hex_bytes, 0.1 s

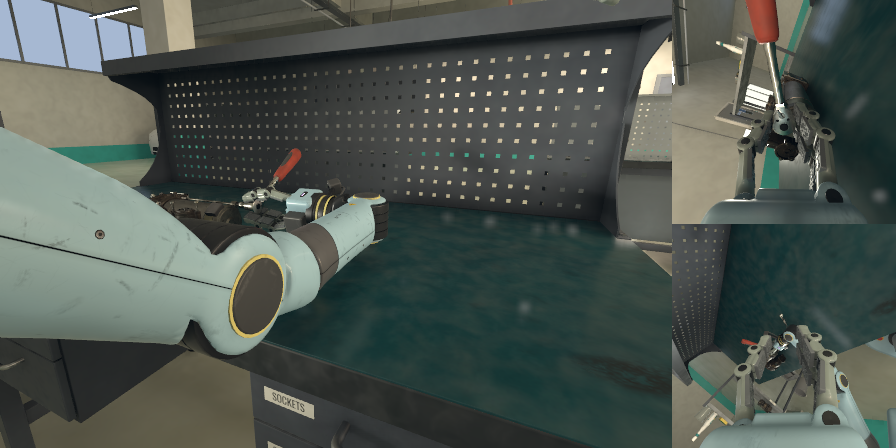R 291 -157 452, -24 87 43, 20 47 -86, 34. L -158 139 624, -90 1 44, 14 95 27, 25. Head 26 16. Camera 214, 0 27 96, 100 0 0

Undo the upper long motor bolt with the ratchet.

801800800800800800AC77FF80080380E801570D90800800
